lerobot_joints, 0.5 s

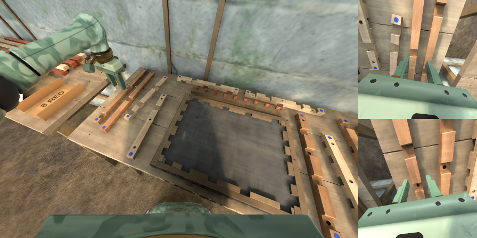R joints 107 106 -104 67 123 -98 7, 242 -748 44, -1 1 -100, 28 96 1, 44. L joints 97 35 -80 67 122 -116 43, 628 275 103, 0 0 -100, 45 89 0, 44. Torso joints 242. Base. Head 0 54. Camera 181 0 454, 59 0 -81, 0 -100 0
{"right_j1.pos": 106.5, "right_j2.pos": 105.6, "right_j3.pos": -103.5, "right_j4.pos": 66.9, "right_j5.pos": 123.0, "right_j6.pos": -98.2, "right_j7.pos": 7.4, "right_grip.pos": 40, "left_j1.pos": 97.4, "left_j2.pos": 35.4, "left_j3.pos": -80.4, "left_j4.pos": 66.8, "left_j5.pos": 122.5, "left_j6.pos": -115.9, "left_j7.pos": 42.7, "left_grip.pos": 40, "t1.pos": 241.9, "forward.pos": 0.0, "left.pos": 0.0, "turn_left.pos": 0.0, "pan.pos": 0.0, "tilt.pos": 54.0}

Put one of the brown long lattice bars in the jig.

{"right_j1.pos": 106.5, "right_j2.pos": 104.4, "right_j3.pos": -105.9, "right_j4.pos": 64.3, "right_j5.pos": 122.9, "right_j6.pos": -95.1, "right_j7.pos": 4.3, "right_grip.pos": 40, "left_j1.pos": 97.4, "left_j2.pos": 35.4, "left_j3.pos": -80.4, "left_j4.pos": 66.8, "left_j5.pos": 122.5, "left_j6.pos": -115.9, "left_j7.pos": 42.7, "left_grip.pos": 40, "t1.pos": 242.0, "forward.pos": 0.0, "left.pos": -0.2, "turn_left.pos": 0.0, "pan.pos": -0.2, "tilt.pos": 54.2}
